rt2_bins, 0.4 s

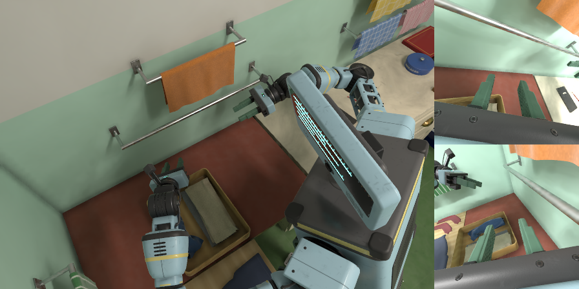R 506 -143 332, 52 80 -30, 82 -56 -6, 41. L 576 157 327, 50 -74 -45, -69 -66 31, 40. Base. Camera 142 491 1220, 33 -45 -83, -83 -56 -3

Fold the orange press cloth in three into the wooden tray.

0 132 100 152 139 113 98 161 151 119 153 115 88 106 163 128 128 128
